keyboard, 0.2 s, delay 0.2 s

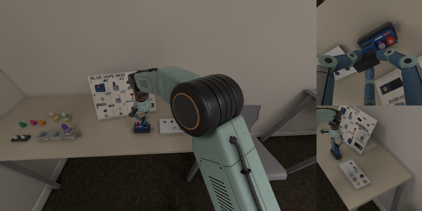R -82 523 444, 1 100 -1, -54 1 84, 27, tips 0 -21 146, 19 11 147, -19 12 147. Camera 1498, 0 69 73, 100 0 0

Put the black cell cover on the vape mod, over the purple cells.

> a7 f13 w1 x15
